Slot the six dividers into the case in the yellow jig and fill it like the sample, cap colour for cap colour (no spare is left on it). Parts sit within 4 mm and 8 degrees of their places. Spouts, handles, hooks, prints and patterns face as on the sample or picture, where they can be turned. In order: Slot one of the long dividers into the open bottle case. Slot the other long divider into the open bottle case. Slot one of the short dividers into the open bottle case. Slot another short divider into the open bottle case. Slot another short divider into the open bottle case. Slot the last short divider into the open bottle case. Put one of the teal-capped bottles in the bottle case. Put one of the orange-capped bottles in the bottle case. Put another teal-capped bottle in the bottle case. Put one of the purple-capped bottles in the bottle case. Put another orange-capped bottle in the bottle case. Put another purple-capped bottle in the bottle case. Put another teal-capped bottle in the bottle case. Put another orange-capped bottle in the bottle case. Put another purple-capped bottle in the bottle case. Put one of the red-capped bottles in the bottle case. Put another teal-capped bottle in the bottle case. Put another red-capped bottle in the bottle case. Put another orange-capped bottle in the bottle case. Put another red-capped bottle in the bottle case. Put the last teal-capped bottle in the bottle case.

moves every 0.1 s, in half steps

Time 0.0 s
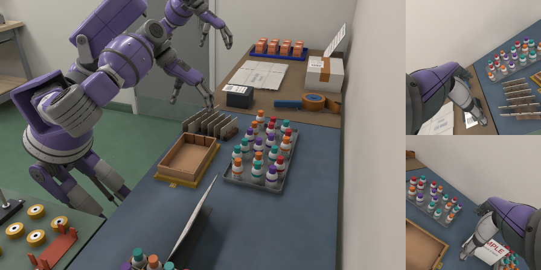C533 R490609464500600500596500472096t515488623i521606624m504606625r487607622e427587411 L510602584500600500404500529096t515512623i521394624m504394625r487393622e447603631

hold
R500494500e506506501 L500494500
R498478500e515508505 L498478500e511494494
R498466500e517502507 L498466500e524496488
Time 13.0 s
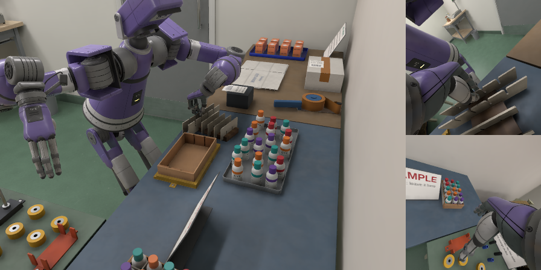C533 R407619411500600500541500409096t515488623i521606624m504606625r487607622e342605472 L492672566500600500580500441001t515463625i524447626m506447626r490460566e533628616

Lt500495498i499503499m500501499r500500499
Lt501489496i498504498m500502498r500500497
L500496500t501486495i498506497m500504497
L500484500r500500497
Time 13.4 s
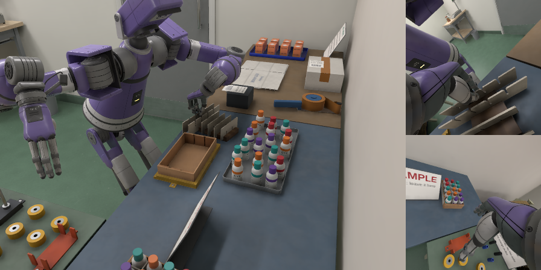C533 R407619411500600500541500409096t515488623i521606624m504606625r487607622e342605471 L492672566500600500580500441000t515461624i523448626m506447625r490460564e533628616

L500466500i499507497m499506497r500500497
L500438494
L497418483r500500497e517460472
L491420458501498501500
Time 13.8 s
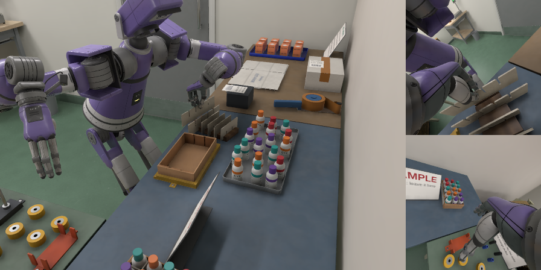C533 R407619411500600500541500409096t515488623i521606624m504606625r487607622e342605471 L492660565500600500580499441000t515461624i524448625m506447625r490460561e535623613

L486434428500494503500r500499497
L482460404500490503500
L480486394499486504500
L479500393499484504500r500499498e495502405
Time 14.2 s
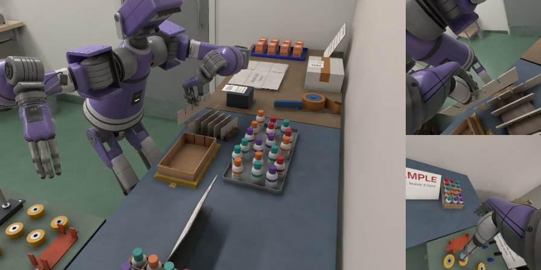C533 R407620411500600500541500409096t515488623i521606624m504606625r487607622e342605471 L488651547498600500584501446000t515461624i524448625m506447625r490459558e537620594

L479504390499484504500e489500408
L479504390499484504500e483500414
L479504390496484504500r499499499e478502417
L479506387496482504500e474500418
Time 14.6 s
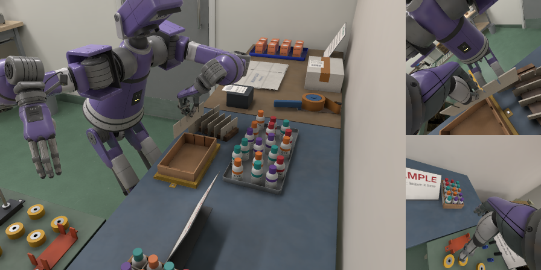C533 R407619411500600500541500409096t515488623i521606624m504606625r487607622e342605472 L483651523495600499590504456000t515461624i524448625m506447625r490458556e534620574

L480508391497484503500
L480512397497488503500
L482518407496492501500
L489524439
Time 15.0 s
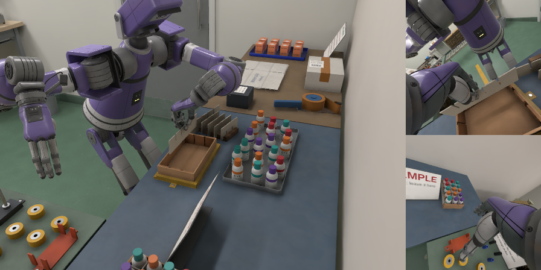C533 R407620411500600500541500409096t515488623i521606624m504606625r487607622e342605472 L479654502493600498593506464000t515461624i524448625m506447625r489457556e526620558

L495528470
L500520492
hold
hold
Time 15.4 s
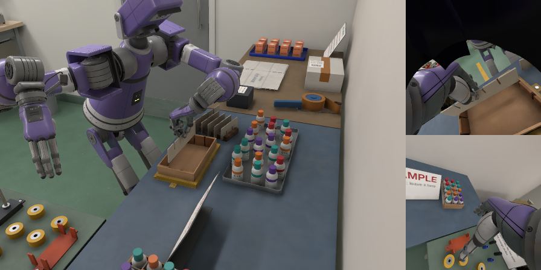C533 R407619411500600500541500409096t515488623i521606624m504606625r487607622e342605472 L478657498493600497593505465000t515461624i524448625m506447625r489457556e524622555

hold
hold
L501502501500498500500
L500506503500494500500
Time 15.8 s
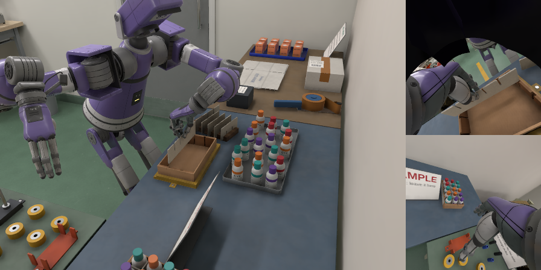C533 R407619411500600500541500409096t515488623i521606624m504606625r487607622e342605472 L478658498493600497594505465000t515461624i524448625m506447625r489457556e524622556

L500510503
L500512503
L501512501
L501512501
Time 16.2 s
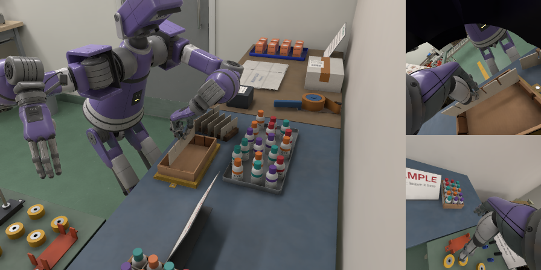C533 R407619411500600500541500409096t515488623i521606624m504606625r487607622e342605472 L478660498493600496594505467000t515461624i524448625m506447625r489457556e525624557

L501510501e503498503
L501510501503500500500
L500510497504500499500
L497512494507500499500
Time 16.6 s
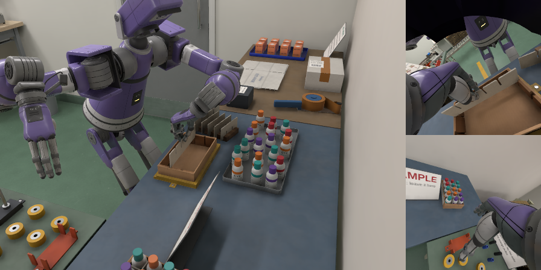C533 R407619411500600500541500409096t515488623i521606624m504606625r487607622e342605472 L479662498494600498594505467000t515461624i524448625m506447625r489457556e524624556

L497508494506500497500
L499504499
L500500500501500499500
hold
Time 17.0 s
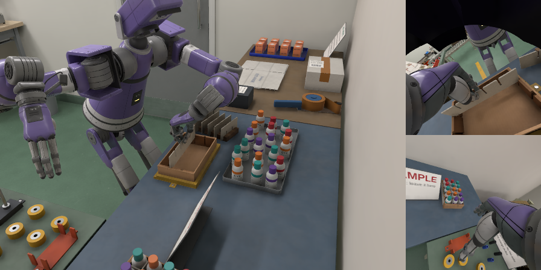C533 R407619411500600500541500409096t515488623i521606624m504606625r487607622e342605471 L478663498495600501594505468000t515461624i524448625m506447625r489457556e523624555

hold
L500506500
L499514501
L499522501
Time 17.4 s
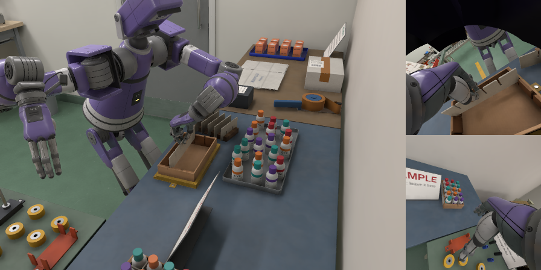C533 R407619411500600500541500409096t515488623i521606624m504606625r487607622e342605471 L478665498495600501594505468000t515461624i524448625m506447625r489457556e523624555

L499528501
L500528500
L500524500
L500518500t502487496i498507498
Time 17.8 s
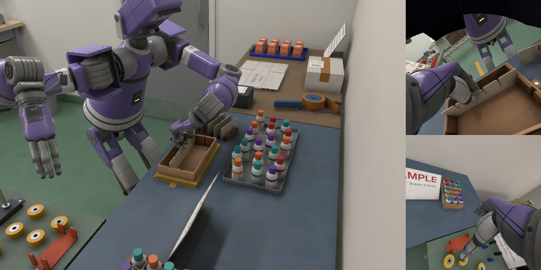C533 R407619411500600500541500409096t515488623i521606624m504606625r487607622e342605471 L478670498495600501594505468000t515461624i524448625m506447625r489457556e523627555

L500512500
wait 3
L500502500t501493498i499504499m500503499
Lt500500499i500501500m500501500
Lt500501500i500499500m500499500
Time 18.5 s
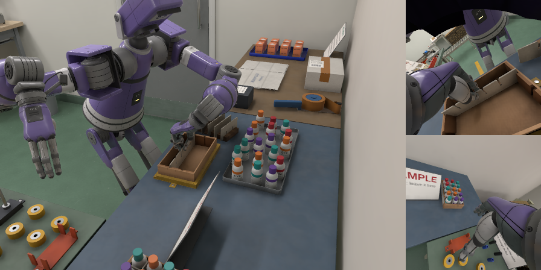C533 R407619411500600500541500409096t515488623i521606624m504606625r487607622e342605471 L478672498495600501594505468000t515462624i524448626m506447625r489457556e522628555

Lt500502500i500498500m500498500
Lt500501500i500497500m500497500
L500500500t500502500i500497500m500497500
L500486500t500508500i500489500m500492500r500501504
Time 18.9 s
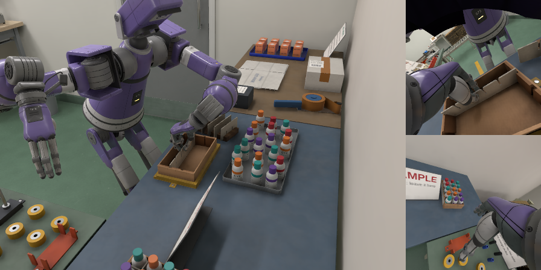C533 R407620411500600500541500409096t515488623i521606624m504606625r487607622e342605471 L478672498495600501594505468003t515464624i524446626m506445625r489457556e522628555

L503470506t500508500i500489500m500491500r500501505
L510458530r500500506e523476525
L519454558500502500500m501496500r501501505
L526464585499508499500r501501505
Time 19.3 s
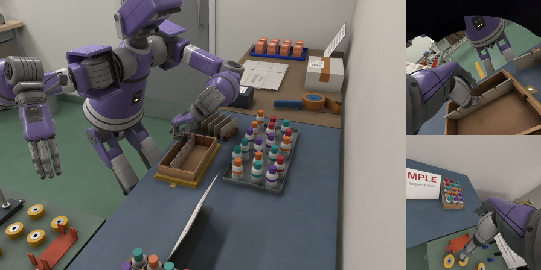C533 R407619410500600500541500409096t515488623i521606624m504606625r487607622e342605472 L480664504495600501594505467021t515471624i524435626m506436625r489458562e527624560

L531482600500514497500r501502504
L532492607500518497500
L534496609501520499500e529494587
L534496606501520499500e525490589
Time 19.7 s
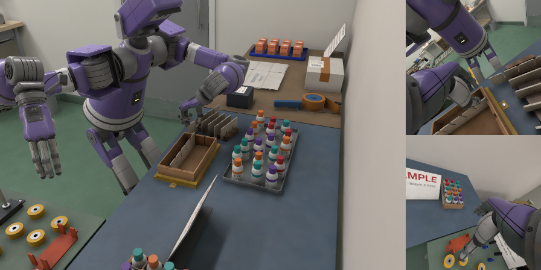C533 R407620411500600500541500409096t515488623i521606624m504606625r487607622e342605472 L487661526497600500590502456022t515472624i524434626m507435625r490460566e534624578

L534496606500520497500e518492590
L532498607500520497500e511494592
L532498604500518497500e505490595
L532506601501514499500e498492596
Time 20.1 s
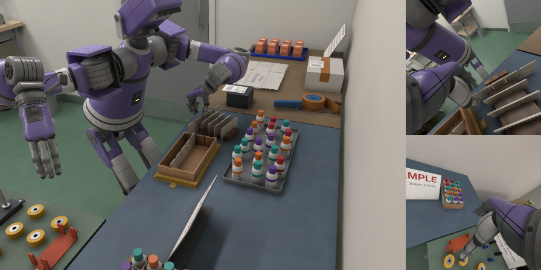C533 R407620411500600500541500409096t515488623i521606624m504606625r487607622e342605472 L494660548500600499583500444022t515472624i524434626m507435625r490460566e537622599

L529514590501510499500e493496593
L518522559
L509526525
L501520504
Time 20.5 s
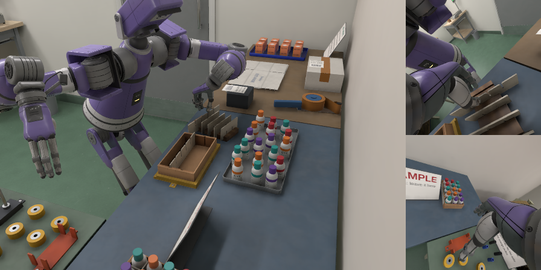C533 R406619411500600500541500409096t515488623i521606624m504606625r487607622e342606471 L498665561500600499580500441022t515472624i524434626m507435625r490460566e535622613

hold
L500500500
hold
L500500500t500497500i499505499m500502500
L500510500t500495500i499507499m500505500
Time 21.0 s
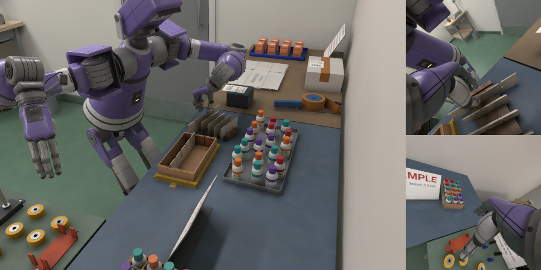C533 R407619411500600500541500409096t515488623i521606624m504606625r487607622e342606471 L498666561500600500581500441019t515471624i524437626m507436625r490460566e535623613

L500520500t500495500
L500526500t500495500i500505500m500505500
L500526500t500496500i500504500m500505500
L500522500t500496500i500504500m500505500
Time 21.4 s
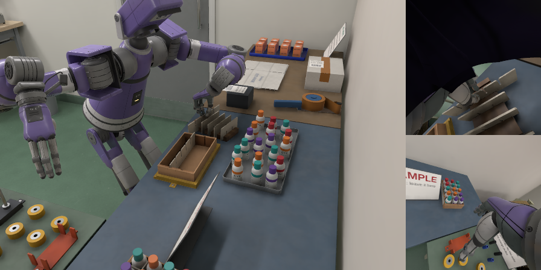C533 R407619411500600500541500409096t515488623i521606624m504606625r487607622e342606471 L498671561500600500581500441007t515465624i523443625m507442625r490460566e534625613

L500514500t500496500i500505500m500505500
L500508500t500495500i500505500m500505500
Lt500495500i500505500m500505500
Lt500498499i500501499m500501499
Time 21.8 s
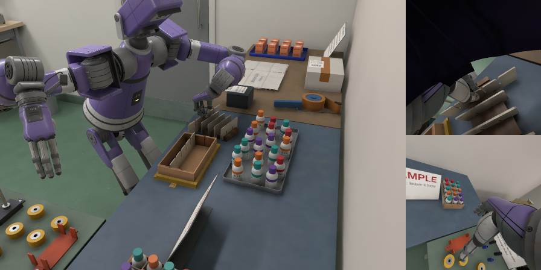C533 R407619411500600500541500409096t515488623i521606624m504606625r487607622e342606471 L498672561500600500581500441000t515462625i524447626m507447626r490460566e534626613

Lt501493497i499503498m499502498r500500499
Lt501488495i499504497m499504497r500500497
L500496500t501487495i499505498
L500482500i499506498m500505498r500500497
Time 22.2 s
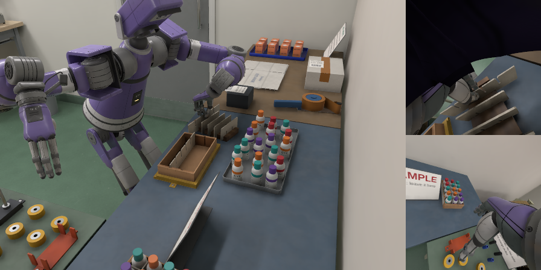C533 R407619411500600500541500409096t515488623i521606624m504606625r487607622e342606471 L498672561500600500581500441000t515460624i524447625m506447625r490460563e534626613

L501466499t501489496r500500497
L500440494i498506498
L497422486r500500497e512462476
L492422459501498501500e516450449
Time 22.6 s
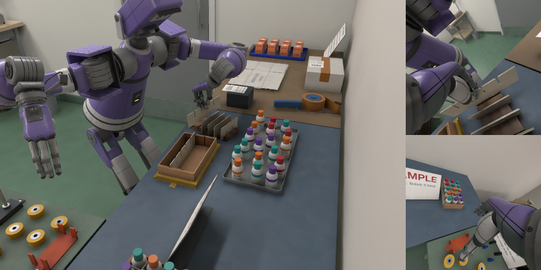C533 R407619411500600500541500409096t515488623i521606624m504606625r487607622e342606471 L498658559500600500581500441000t515460624i523447625m507447625r490460560e536621611

L491432429501496501500r500499497e518448425
L489460408500490503500e509468408
L487484395499486504500
L486500394499484504500r499499499
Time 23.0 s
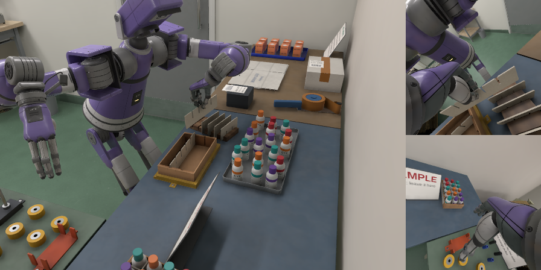C533 R407620411500600500541500409096t515488623i521606624m504606625r487607622e342606471 L495651539498600500585502447000t515460624i523447625m507447625r490459557e538614593

L486504391499484504500
L486506391497484503500e483502414
L486506388497482503500r500499499e479498418
L486504388496482504500e474498418
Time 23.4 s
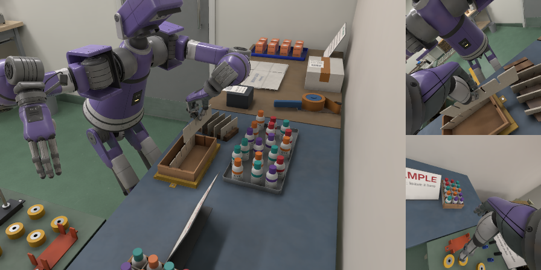C533 R407619411500600500541500409096t515488623i521606624m504606625r487607622e342606471 L493652519496600499590504456000t515460624i523447625m507447625r490458557e535615574

L486506391496484504500e468500418
L486514397497488503500e462502418
L489520408499492501500e460504424
L494526441
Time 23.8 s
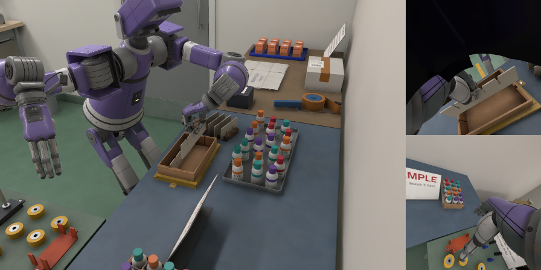C533 R406620411500600500541500409096t515488623i521606624m504606625r487607622e342605472 L489654496493600498593506465000t515460624i523447625m507447625r490457556e527615557

L497528472
L500520494
hold
hold
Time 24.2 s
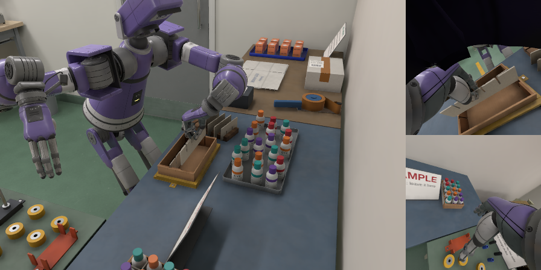C533 R407619411500600500541500409096t515488623i521606624m504606625r487607622e342605472 L489658494493600498593506465000t515460624i523447625m507447625r490457556e525617554

hold
L501502499499500501500
L501508499497498503500
L501512499499498504500
L500512500
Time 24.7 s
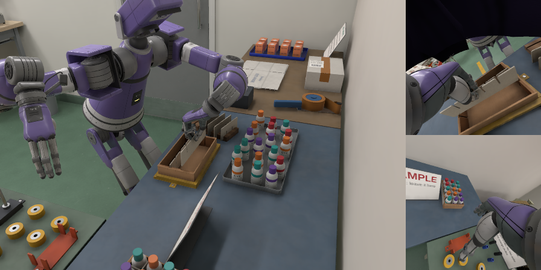C533 R407619411500600500541500409096t515488623i521606624m504606625r487607622e342605472 L489659494492600496594506466000t515460624i523447625m507447625r490457556e525618555

L500512500500500503500
L501510501
L501510504
L500510503501500499500
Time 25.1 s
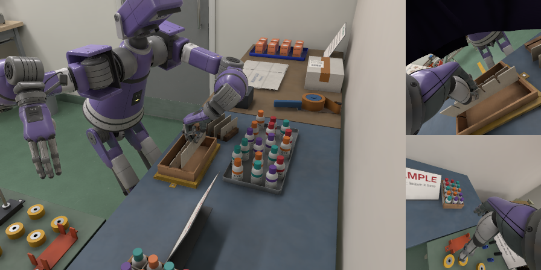C533 R407619411500600500541500409096t515488623i521606624m504606625r487607622e342605472 L489661494490599496594508466000t515460624i523447625m507447625r490457556e525619555

L500512500
L500512497506500497500
L499512496508500497500
L497508494
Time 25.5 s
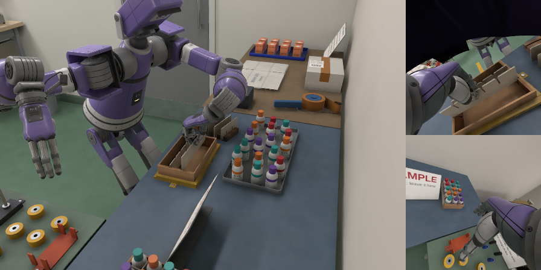C533 R407619411500600500541500409096t515488623i521606624m504606625r487607622e342605472 L489664494492600500594508466000t515460624i523447625m507447625r490457556e524620554

hold
hold
Lt501490497m499506497
L500498500501500499500
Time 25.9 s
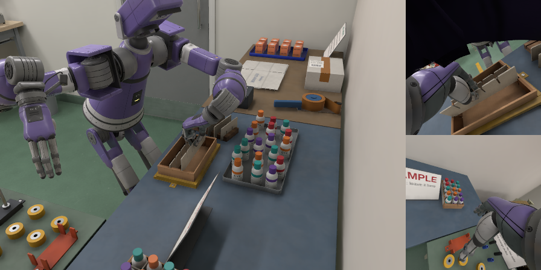C533 R407619411500600500541500409096t515488623i521606624m504606625r487607622e342605472 L489664494492600501594508466000t515461624i523447625m506447625r490457556e523620553

L499500501
L499506501501500499500
L501514501
L500524500
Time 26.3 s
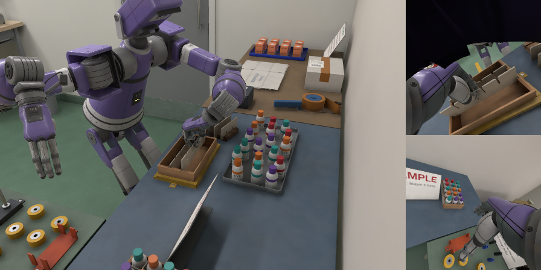C533 R407619411500600500541500409096t515488623i521606624m504606625r487607622e342605472 L489666494493600502594507466000t515461624i523447625m506447625r490457556e523621553

L500528500
L500528500e499508501
L500526500e499506499
L500520500
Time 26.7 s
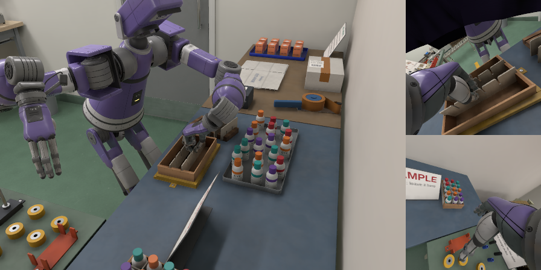C533 R407620411500600500541500409096t515488623i521606624m504606625r487607622e342605472 L489671494493600502594507466000t515461624i523447625m506447625r490457556e522623553

L500512500
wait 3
L500502500t501495498i499503499m500503499
Lt500499500i500501500m500501500
L500502500t500501500i500499500m500499500
Lt500502500i500498500m500498500
